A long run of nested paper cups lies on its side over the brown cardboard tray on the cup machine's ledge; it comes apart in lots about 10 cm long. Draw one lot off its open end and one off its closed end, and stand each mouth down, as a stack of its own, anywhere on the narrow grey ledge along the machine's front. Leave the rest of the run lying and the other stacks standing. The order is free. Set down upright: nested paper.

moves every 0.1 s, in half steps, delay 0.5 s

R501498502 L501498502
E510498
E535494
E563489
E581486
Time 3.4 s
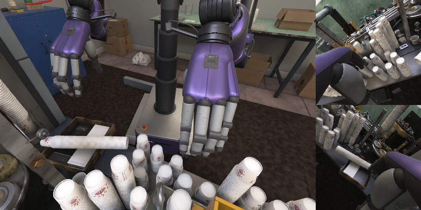C541 R418588397500600500480500402168t526481716i537682718m507683719r478684713l451681680e394571536 L526588332500600500520500598168t526518716i537318718m507317719r478316713l451319680e605575443

E575486
E550491
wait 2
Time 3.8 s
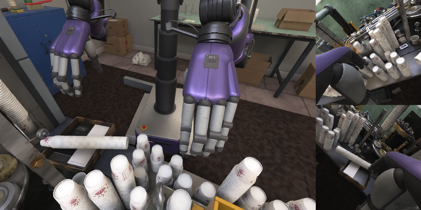C541 R418588397500600500480500402168t526481716i537682718m507683719r478684713l451681680e394571535 L526588332500600500520500598168t526518716i537318718m507317719r478316713l451319680e605575443

hold
hold
hold
hold
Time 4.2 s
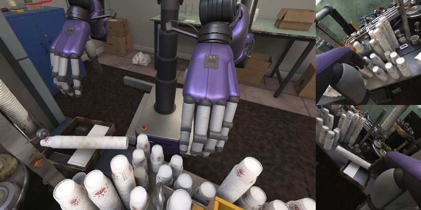C541 R418588397500600500480500402168t526481716i537682718m507683719r478684713l451681680e394571536 L526588332500600500520500598168t526518716i537318718m507317719r478316713l451319680e605575443

hold
Ri501500500r500496501
Ri502500500m501500500r500457500l502482508
Ri504500500m503500500r502405470l507431507
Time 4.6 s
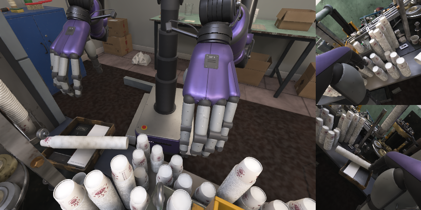C541 R418588397500600500480500402168t526481716i537682718m507683719r478684713l451681680e394571536 L526588332500600500520500598168t526518716i537318718m507317719r478316713l451319680e605575443

Rm504500500r504399425l512393470
Rr504436407l510411424
Rr502479442l505458426
Rr501497481l501495458
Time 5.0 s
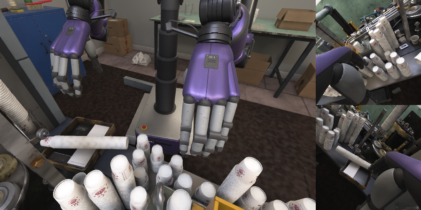C541 R418588397500600500480500402168t526482716i537682718m507683719r478681713l451680680e394571536 L526588332500600500520500598168t526518716i537318718m507317719r478316713l451319680e605575443

Rr500500496
Rr501500496l501500496
Rl501500497 Li498500500m500515500r500504501
Rr500500496l501500497 Li495500500m500553489r500543500l502518508
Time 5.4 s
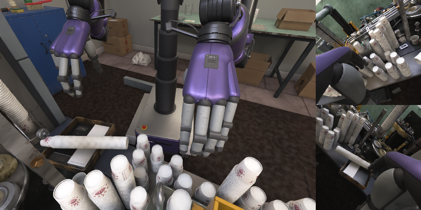C541 R418588397500600500480500402168t526481716i541682718m511683719r482570630l463566633e394571535 L526588332500600500520500598168t526518716i537318718m507317719r478316713l451319680e605575443

Rl501501497 Li492500499m502592453r502595470l507569507
Li492500499m503585427r504602425l512607470
Rr500501498l500501498 Li496499500m499549427r504564407l510589424
Rr500501499 Li497497499m499516460r502521442l505542426
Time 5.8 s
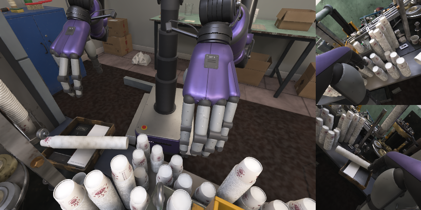C541 R418588397500600500480500402168t526481716i541682718m511683719r483569620l463566609e394571536 L526588332500600500520500598168t526518716i537318718m507317719r478316713l451319680e605575443

Rl500501499 Li498500500m502504488r501502481l501505458
Lm502501494r500500496
R500500500t500505501i501492501m500495500 L499498504498502502500t500495501i498504501r500499493l501498492
R499502494498500500500t500512502i501485501m500488500 L498496511493504505500t500488502i499511502r500499493e535496491
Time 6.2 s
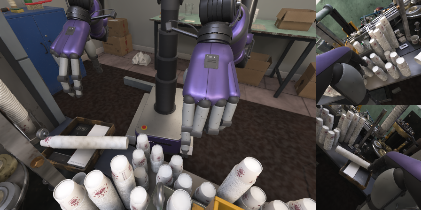C541 R418588397500600500480500402168t526481716i541682718m511683719r483569617l463567606e394571536 L526588332500600500520500598125t526519716i530319718m509416660r481423660l460414671e605575443

R500504488496498501500t500512501i500486500m500488500 L497494517488508511500t500488501i500512501e572494494
R501506484t500513500i500489500m500488500 L496494523483512516500t500487500i500510499e596494514
R501508484496498501500t500510500i500488500m500488500 L493494528478514523500t500490500i500504498e592496543
R498508482t500512500i500487500m500488500 L490494531476516525500t500488500i500508499
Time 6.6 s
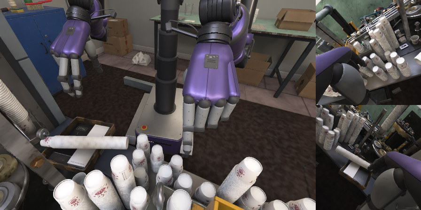C541 R418588397500600500480500402168t526481716i541682718m511683719r483570616l463568605e394571536 L526588332500600500520500598121t526519716i527318718m511424633r482430621l462433610e605575443

R498508480494498499500t500513500i500488500m500488500 L491494534474518525500t500488500i500513500
R499508474492498500500t500511500i500488500m500488500 L490494533472516524500t500489500i500513500
R500512469492498500500t500511500i500488500m500488500 L490496533472516522500t500489500i500513500
R500512467492498500500t500510500i500488500m500488500 L490494533471518520500t500489500i500513500
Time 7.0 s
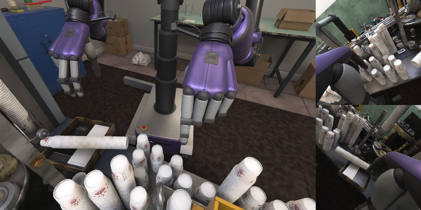C541 R418590394500600499481499402143t526497718i541664719m511668719r483570616l463568605e394571534 L524587335492599490526511596097t527503718i527335720m511424630r483430616l463432605e618575445

R498512468492498500500t500510500i500488500m500488500 L490496533471518520500t500490500i500513500
R498514470490498500500t500510500i500489500m500488500 L490496533473518520500t500491500i500512500
R498514470490498500500t500510500i500495500m500488500 L488498533473520518500t500490500i500505500
R498514468490498500500t500510500i500497500m500495500 L488496533473522516500t500491500i500505500
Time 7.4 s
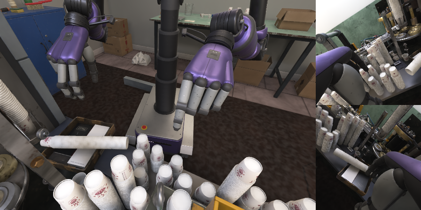C541 R418592388500600496483496402112t526512718i541647719m511652719r483570616l463568605e393571533 L520585340474593475534533588077t527489718i527348719m511424630r483430616l463432605e636573462

R497512466490498502500t500498500m501500500 L488496531474524513500t499500500i500503500
R500512467490498502500t500504499i500495499m500497499r500500498l500500498 L486496531476526511500t500493499i501513499m500500496r500499496l500499496
R500512467490496500500t500503500i500499500m500498500r499500500l501500500 L486494531477528509500t500499500i500501500m500499500r500499500l500500499
R498514468490496500500t500507500i500498500m500497500r500500499l501500499 L486494531481530506500t501488499i501509499m500500497r500500498l500500498
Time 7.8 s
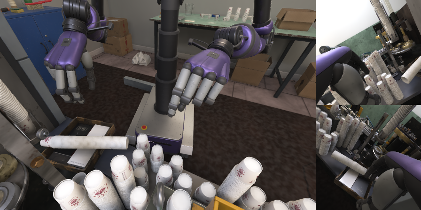C541 R417595381500600492485492401084t526524718i541633719m511637719r483570616l463568605e393572531 L517583345459583461540554574056t527476718i527364719m511424630r483430616l463432605e650569476

R496512468490498500500t501513499i499495500m500494499r500501496l501501496 L483492528484532503500t500500501i499495500m500500502r500500502l501501502
R498512468490498500500t499500500i500501500m500500501r500500501l500500501 L483492526488536500500t500501500i499497500
R498512468490498500500t500497500m500501500l500500501 L487490525490538500500r500500502
R498512470492498500500 L490492520494534499500
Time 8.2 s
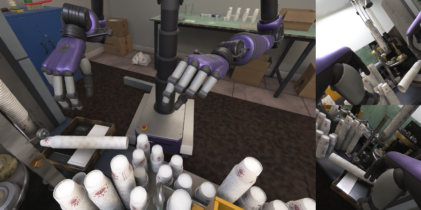C541 R417598373500599487487487402075t526529717i541629719m511632719r483570615l463568604e393572529 L513582351446571454547571553045t526469717i527372719m511424628r483429614l463431603e663562478

R499510474492498500500 L491492518498532498500
R498508478492498500500 L491492518500532498500e528422356
R498510478492498500500 L493490516502530498500
R500510480492498500500 L491492516502530498500
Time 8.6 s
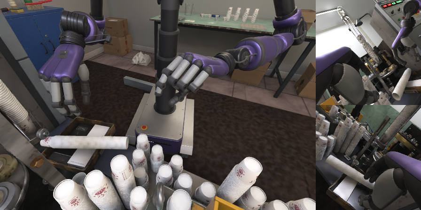C541 R417601365500598482490482402065t527537717i541628719m511629719r483570614l463569603e392572527 L508580357435564458556577531044t527467718i527369719m511424629r483430615l463432604e676553463

R500510480492498500500 L490492512502530498500e498430376
R498508480 L492492512504530497500e489434384
R498508478494498499500 L493492514505530495500e482438389
R500510478492498500500 L489490514505534495500e471446394
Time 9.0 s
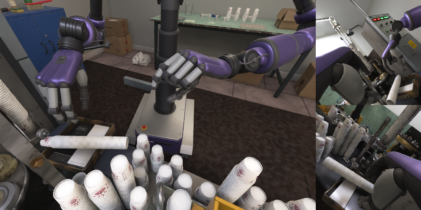C541 R416604359500597477492478403072t526533717i541630719m511631719r482570616l462569604e392572525 L505579362429563470562577516046t527468717i526369719m511424630r483430616l463432604e686540440

R499510474492498502500 L485490515505538497500e459456396
R499508476492498502500 L485490515505540497500e448464400
R500508480494498499500 L485490515505538497500e440468404
R499508486494498499500 L483488516507538496500e433474411
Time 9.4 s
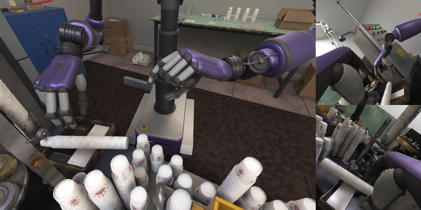C541 R416606353501596474493474404072t527533717i541630719m511631719r482570616l462569604e391572523 L502577366425564485564576504046t527468717i526369719m511424630r483430616l463432604e687528420

R499506486494498499500 L482490514507536496500e429484420
R500504488 L486492511506528499500e434492436
R500504490496500501500 L491494508504520499500e448496451
R501500494 L495496507502512498500e464498471
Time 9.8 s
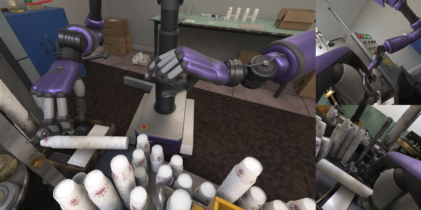C541 R416608347501595470496470405072t527533717i541630719m511631719r482570616l462569604e391572521 L499576370424565506564576488046t527468717i526369719m511424630r483430616l463432604e682520403

hold
hold
hold
R500500502 L500498500
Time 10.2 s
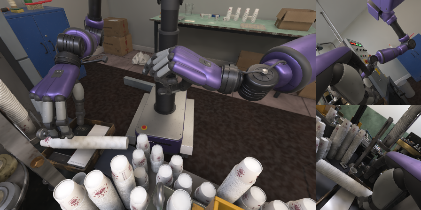C541 R416610344502594467497467406072t527533717i541630719m511631719r482570616l462569604e390572520 L496575374427564526560577478046t527468717i526369719m511424630r483430616l463432604e672516390

hold
hold
R501498504 L500496502
hold
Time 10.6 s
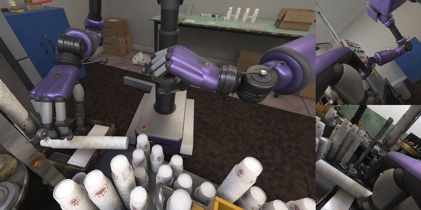C541 R416610343501594466497466406072t527533717i541630719m511631719r482570616l462569604e391572519 L496574375429564529560577476046t527468717i526369719m511424630r483430616l463432604e669515387

hold
hold
R503518493t500503500i500498500m500498500
R504540487i500499500m500499500r500500499
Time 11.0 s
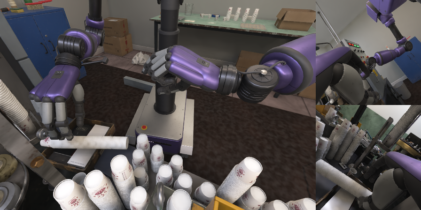C541 R416610343501594466497466406072t527533717i541630719m511631719r482570616l462569604e391572519 L496574374429564529560576476046t527468717i526369719m511424630r483430616l463432604e669515387

R503554483t500506500i500498500m500498500r500501496l501500497
R500552482t500501500i500499500r500501500l501500500
R501544485t500504500i500498500m500498500r500501499l501500499 L501498504
R502532491t500499500i500501500m500500501r500500502l500500502
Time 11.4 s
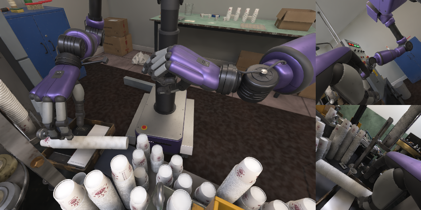C541 R416610343501594466497466406072t527533717i541630719m511631719r482570616l462569604e391572520 L496574374429564529560576476046t527468717i526369719m511424630r483430616l463432604e669515387

R501516496t500503500i500499500m500499500r500500499l500500499
R500504500498500500500t499500500i500498500m500498500r500500501l500500501
Rt500502500i500499500m500498499l501500500
Rt500502500i500498500m500497500l501500501
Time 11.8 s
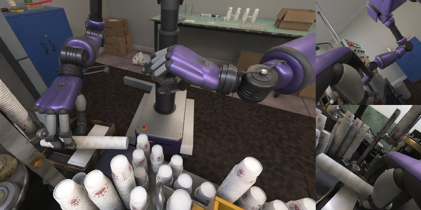C541 R416621339501594467497467406065t527537717i541628719m511629719r483571614l463569603e393573517 L496574374429564529560576476046t527468717i526369719m511424630r483430616l463432604e669515387

Rt500504500i500496500m500495500r500500501
hold
Rt500504500i500496500m500495500
Rt500503500i500496500m500495500
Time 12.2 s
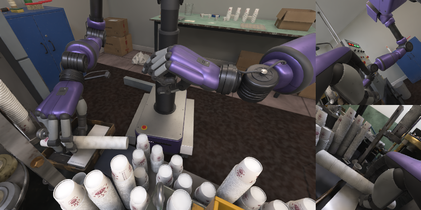C541 R416624338501594466497466406062t526539717i541627719m511627719r483571614l462569603e394574516 L496574375429564529560576476046t527468717i526369719m511424630r483430616l463432604e669515387

Rt500503500i500496500
Rt500503500i500496500m500501500
Rt499499500i500496500
Rt500501500i500500499m500498500
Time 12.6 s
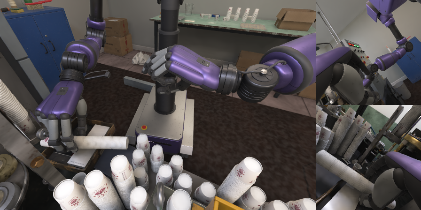C541 R416624338501594466497466406054t527542718i541623719m511622719r483570616l463569604e394574516 L496574375429564529560576476046t527468717i526369719m511424630r483430616l463432604e669515387

Rt500505499i500499499m500496499r500500497l500500498
Rt501509498i500498499m500494499r500500495l501500495
Rr500500495
Ri499496500r500500495l502501496
